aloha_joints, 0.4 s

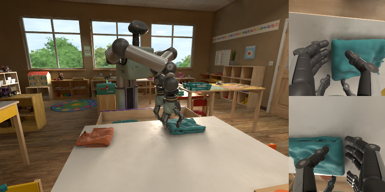R joints 99 25 -123 70 -58 21 -101, 647 -204 831, 2 12 -99, -50 -86 -11, 38, tips 0 -29 145, 23 27 147, 0 27 147, -23 27 147. L joints 96 -23 -118 57 -71 15 52, 532 -145 832, 10 9 -99, 49 86 13, 38, tips 0 29 144, 23 -27 147, 0 -27 146, -23 -27 146. Torso joints 697. Base. Camera 1088 -779 1167, -74 63 -23, 65 76 0
[1.680, -0.407, -2.063, 0.993, -1.243, 0.258, 0.912, 0.30, 0.000, 0.029, 0.144, 0.023, -0.027, 0.147, 0.000, -0.027, 0.146, -0.023, -0.027, 0.146, 1.729, 0.437, -2.155, 1.227, -1.015, 0.366, -1.768, 0.30, 0.000, -0.029, 0.145, 0.023, 0.027, 0.147, 0.000, 0.027, 0.147, -0.023, 0.027, 0.147, 0.697, 0.000, 0.000, 0.000]

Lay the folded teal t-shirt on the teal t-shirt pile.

[1.669, -0.407, -2.050, 0.985, -1.255, 0.243, 0.903, 0.31, 0.000, 0.029, 0.145, 0.023, -0.028, 0.147, 0.000, -0.027, 0.146, -0.023, -0.027, 0.146, 1.726, 0.436, -2.155, 1.227, -1.014, 0.364, -1.768, 0.31, 0.000, -0.030, 0.145, 0.023, 0.027, 0.147, 0.000, 0.028, 0.147, -0.023, 0.028, 0.147, 0.689, 0.000, 0.000, 0.000]
